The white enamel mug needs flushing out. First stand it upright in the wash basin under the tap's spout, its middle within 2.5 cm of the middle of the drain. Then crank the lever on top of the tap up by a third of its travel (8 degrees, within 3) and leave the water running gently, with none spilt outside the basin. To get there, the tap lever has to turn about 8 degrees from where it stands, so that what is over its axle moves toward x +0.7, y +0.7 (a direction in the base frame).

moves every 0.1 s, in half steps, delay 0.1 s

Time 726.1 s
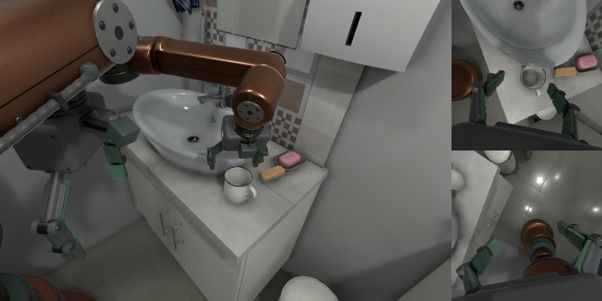C536 R457574309500600500498500400138e439528226 L515600371493591542599501516108e442537380

L520594535
L506592538
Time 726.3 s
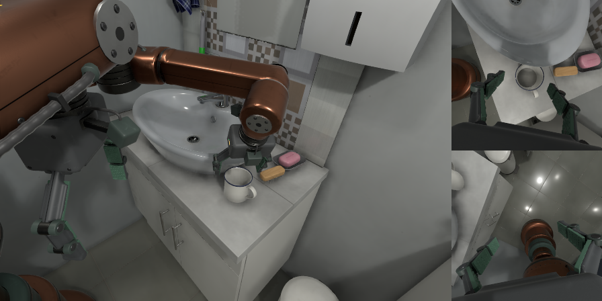C536 R457574309500600500498500400138e439528226 L518607373492591542599501516108e443542378

L499588540
L496576534
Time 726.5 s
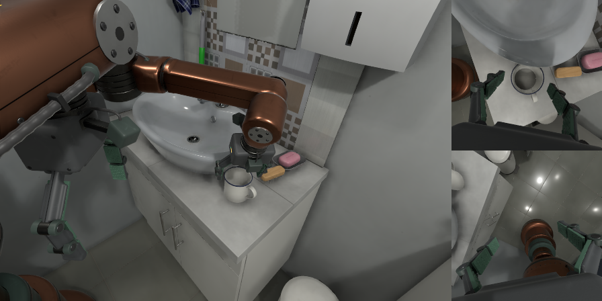C536 R457574309500600500498500400138e439528226 L518614376492591542599501517108e442545380

L495558526
L496538516
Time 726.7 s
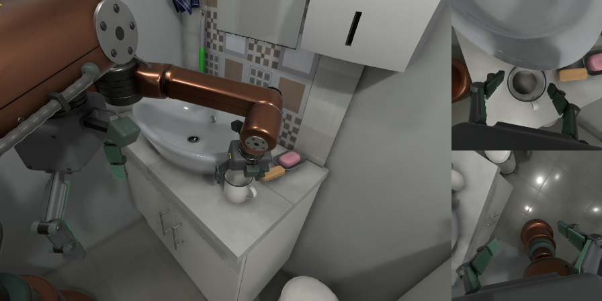C536 R457574309500600500498500400138e439528226 L518620378493591542599501516108e442548381

L497518509
hold
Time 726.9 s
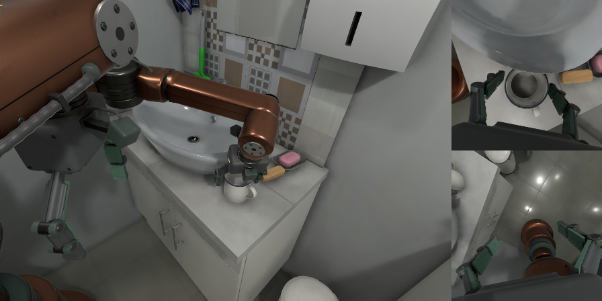C536 R457574309500600500498500400138e439528226 L518623380493591542599500516108e442549382

L499502501499500499460
L500500500499500499460
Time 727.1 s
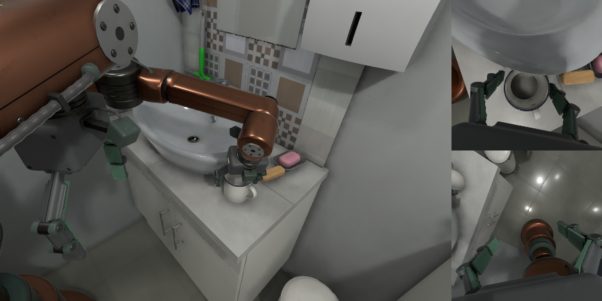C536 R457574309500600500498500400138e439528226 L518624380493591542599500516108e442549383

L500500500500500500460
L500498500500500500463
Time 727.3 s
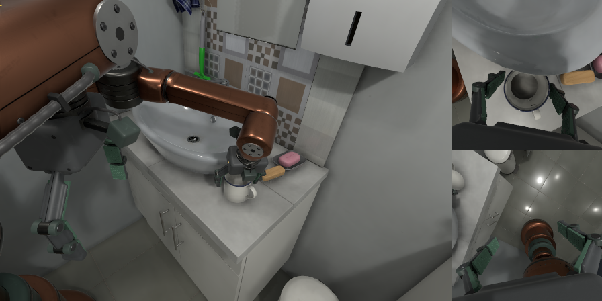C536 R457574309500600500498500400138e439528226 L518624380493591541599500516099e442549383

hold
hold
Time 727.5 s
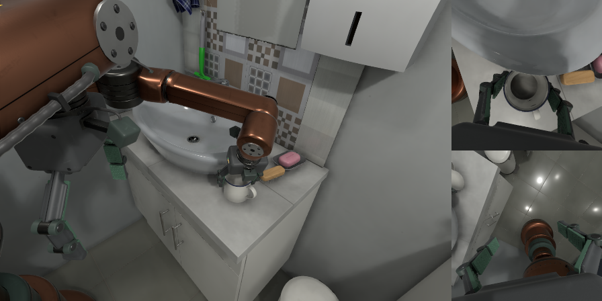C536 R457574309500600500498500400138e439528226 L518624380493591541599500516085e442549383

hold
hold
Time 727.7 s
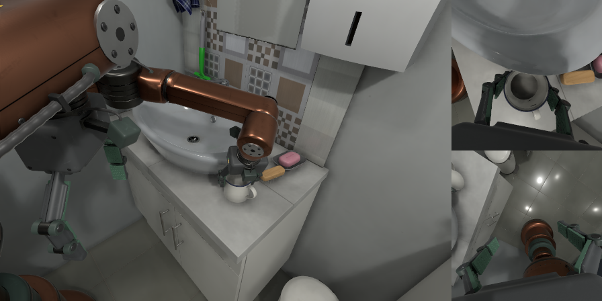C536 R457574309500600500498500400138e439528226 L518624380493591541599500516084e442549383

hold
hold
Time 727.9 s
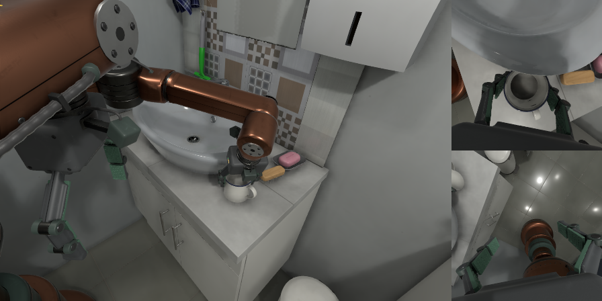C536 R457574309500600500498500400138e439528226 L518624380493591541599500516084e442549383

hold
hold
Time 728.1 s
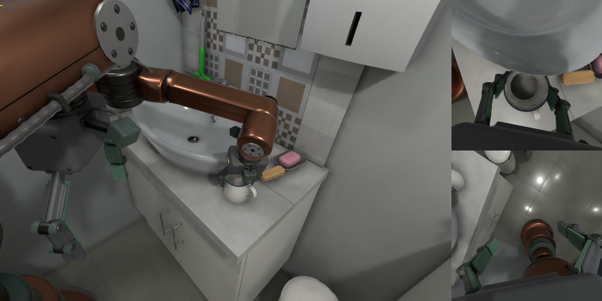C536 R457574309500600500498500400138e439528226 L518624380493591541599500516084e442549383

hold
hold
L499498499
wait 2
L509490478
L518480457500502500500
L529456437500508500500
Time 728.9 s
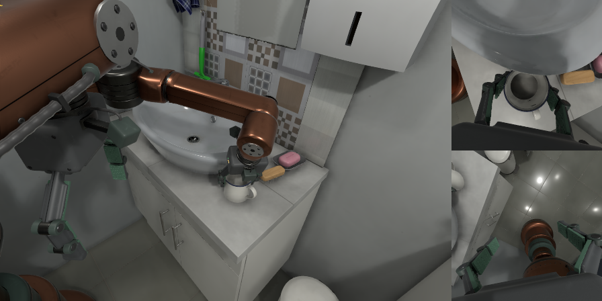C536 R457574309500600500498500400138e439528226 L518623379493591541599500516084e443549380

L530430432501516499500
L524396448501526499500
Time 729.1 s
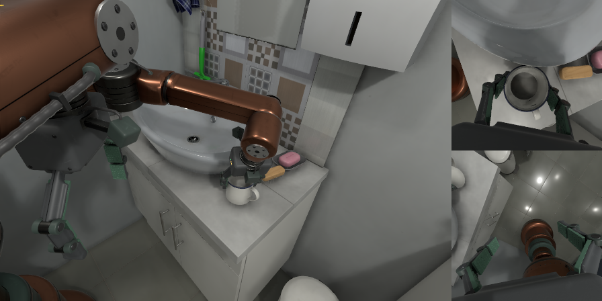C536 R457574309500600500498500400138e439528226 L520621374493591541599500515084e443548373

L513370471501534499500
L505352491500540500500
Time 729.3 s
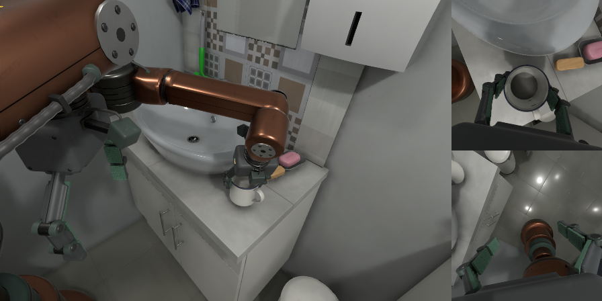C536 R457574309500600500498500400138e439528226 L522613370497591542600500508084e443542373

L497348503500544500500
L485358519499548501500
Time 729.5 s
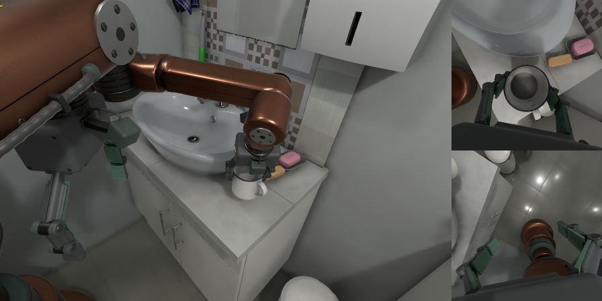C536 R457574309500600500498500400138e439528226 L523602369502591542600499497084e442535378

L473376538500550500500
L454410570499550501500
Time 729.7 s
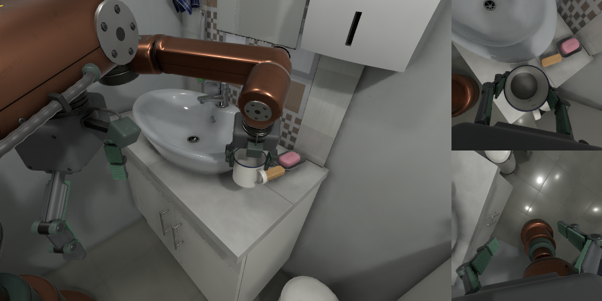C536 R457574309500600500498500400138e439528226 L522591370507590542599499484084e439529385

L437444594499550501500
L423478615500548503500
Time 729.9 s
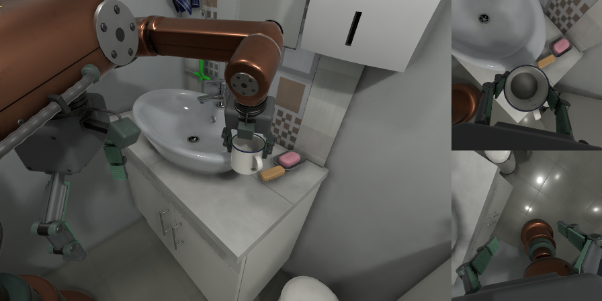C536 R457574309500600500498500400138e439528226 L519584375513590541596499471084e435524397

L415498623500546503500
L411510628500546503500
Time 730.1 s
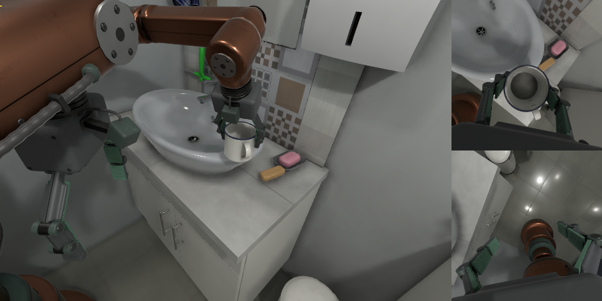C536 R457574309500600500498500400138e439528226 L513582384519590539591499458084e427523411

L411516628499544501500
L414516625499542501500
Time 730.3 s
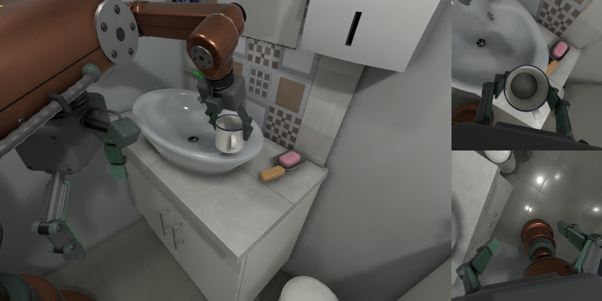C536 R457574309500600500498500400138e439528226 L507583394523590536585500448084e418522423

L419514616499540501500
L433510596501532501500
